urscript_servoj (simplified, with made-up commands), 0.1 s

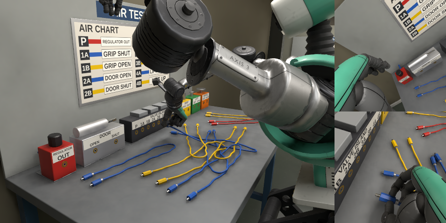R joints 113 18 -112 87 -103 94 -7, 586 -89 62, 40 13 -91, -8 -98 -18, 1, tips 18 35 106, 19 57 108, 7 45 63, -10 43 56, -22 42 51. L joints 133 45 -61 85 84 -115 37, 470 239 487, 0 0 -100, -100 0 0, 96, tips 15 12 123, 21 -106 124, 4 -106 125, -13 -107 122, -28 -104 102. Torso joints 196. Base. Camera 39 727 404, 54 -80 -27, -83 -56 0
right: servoj([1.9765, 0.3123, -1.9553, 1.5270, -1.8062, 1.6375, -0.1249])
right: rq_move(252)
right: set_thumb([0.018, 0.035, 0.106])
right: set_index([0.019, 0.057, 0.108])
right: set_middle([0.007, 0.045, 0.063])
right: set_ring([-0.010, 0.043, 0.056])
right: set_little([-0.022, 0.042, 0.051])
left: servoj([2.3153, 0.7938, -1.0619, 1.4846, 1.4649, -2.0122, 0.6513])
left: rq_move(0)
left: set_thumb([0.015, 0.012, 0.123])
left: set_index([0.021, -0.106, 0.124])
left: set_middle([0.004, -0.106, 0.125])
left: set_ring([-0.013, -0.107, 0.122])
left: set_little([-0.028, -0.104, 0.102])
set_torso([0.196])
set_base([0.000, 0.000, 0.0000])

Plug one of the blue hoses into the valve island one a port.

right: servoj([1.9279, 0.2667, -1.8993, 1.4244, -1.7975, 1.5447, -0.1244])
right: rq_move(255)
right: set_thumb([0.021, 0.057, 0.091])
right: set_index([0.024, 0.035, 0.092])
right: set_middle([0.007, 0.045, 0.062])
right: set_little([-0.021, 0.041, 0.052])
